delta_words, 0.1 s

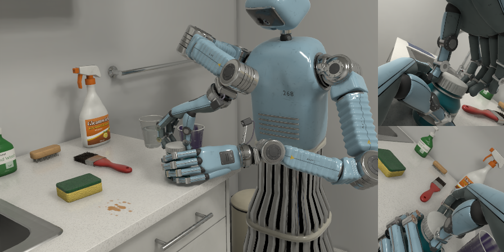R -35 331 1002, 0 100 1, -86 0 51, 52, tips 15 67 128, 24 136 127, 6 135 127, -11 130 123, -28 148 106. L -43 380 1014, -74 34 58, 66 19 73, 68, tips 15 -49 129, 25 -133 128, 6 -133 128, -11 -131 122, -27 -130 106. Camera 420, -1 27 96, 100 4 0

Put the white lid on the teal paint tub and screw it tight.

R left 2 down 3 near 2 cw 15 close 15t502515497i498489501m500488500r500501500l500501500 L near 1 tipaway 0 close 15t501487500i499515500m500508500r500503500l500500500
